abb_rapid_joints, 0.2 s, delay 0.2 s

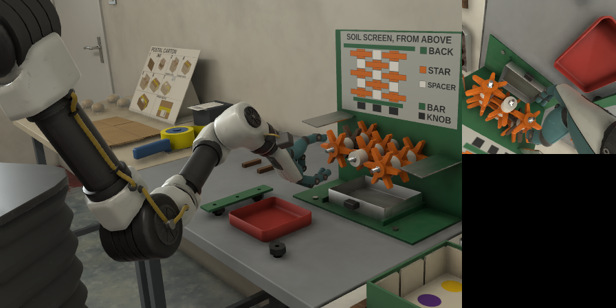R joints 16 13 90 -19 -62 -141, 568 -446 126, 82 -58 -1, -2 -1 -100, 59, tips 15 9 124, 23 84 125, 7 84 125, -10 40 66, -21 39 59. Torso joints 365. Base. Camera -494 -660 480, 89 35 -30, 34 -94 -8
MoveAbsJ [16.2,13.4,90.2,-18.5,-62.3,-141.2], vmax, fine, tool0;
g_MoveTo 59.5;
Set_thumb [15.1,9.4,124.4];
Set_index [23.4,83.8,125.4];
Set_middle [6.7,84.0,125.3];
Set_ring [-9.9,40.3,65.9];
Set_little [-21.1,39.3,59.4];
Set_torso [365.0];
Set_base [0.0,0.0,0.0];

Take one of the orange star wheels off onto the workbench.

MoveAbsJ [21.0,15.1,82.9,-16.5,-59.1,-141.8], vmax, fine, tool0;
g_MoveTo 46.4;
Set_thumb [15.2,16.1,124.4];
Set_index [23.4,76.3,125.4];
Set_middle [6.7,76.5,125.4];
Set_ring [-9.9,40.2,65.8];
Set_little [-20.7,39.3,59.6];
Set_base [0.1,0.0,0.0];
